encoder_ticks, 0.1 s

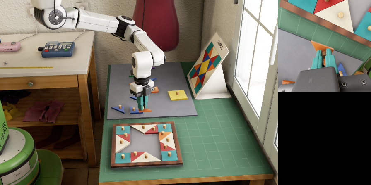R joints -34 70 99 104 -69 -86 -17, 708 -159 811, -1 0 -100, -83 -56 0, 10. Torso joints 400. Base. Camera 652 -1467 1652, 3 86 -51, 100 -5 -3
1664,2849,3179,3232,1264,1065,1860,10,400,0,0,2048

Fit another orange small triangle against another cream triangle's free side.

1738,2830,3163,3224,1280,1054,1802,0,400,0,0,2048
